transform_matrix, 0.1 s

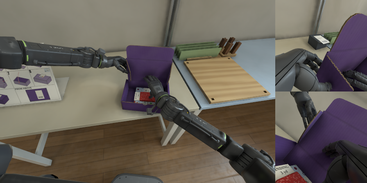R 544 -4 905, 57 33 -75, 70 29 66, 81, tips 10 -10 102, 17 93 102, 3 94 103, -10 95 100, -24 91 83. L 587 101 986, -21 -80 -56, -98 20 9, 29, tips 13 -20 104, 21 -61 105, 3 -62 105, -10 -60 102, -23 -58 92. Base. Head 5 50. Camera 128 8 1378, 63 6 -77, 10 -100 0
right matrix: -0.433 0.695 0.574 0.544 0.899 0.289 0.328 -0.004 0.062 0.658 -0.750 0.905; gripper: 0.081; thumb: 0.010 -0.010 0.102; index: 0.017 0.093 0.102; middle: 0.003 0.094 0.103; ring: -0.010 0.095 0.100; little: -0.024 0.091 0.083
left matrix: -0.043 -0.976 -0.214 0.587 -0.569 0.200 -0.797 0.101 0.821 0.088 -0.564 0.986; gripper: 0.029; thumb: 0.013 -0.020 0.104; index: 0.021 -0.061 0.105; middle: 0.003 -0.062 0.105; ring: -0.010 -0.060 0.102; little: -0.023 -0.058 0.092
base: 0.000 0.000 0.000
head: 0.095 0.880

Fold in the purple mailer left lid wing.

right matrix: -0.431 0.692 0.579 0.546 0.900 0.283 0.331 -0.004 0.065 0.664 -0.745 0.897; thumb: 0.013 -0.022 0.097; ring: -0.011 0.098 0.099
left matrix: -0.035 -0.967 -0.251 0.584 -0.574 0.225 -0.788 0.122 0.818 0.116 -0.563 0.989; gripper: 0.043; thumb: 0.014 -0.012 0.104; index: 0.013 -0.067 0.104; middle: 0.003 -0.065 0.105; ring: -0.010 -0.067 0.101; little: -0.023 -0.065 0.092
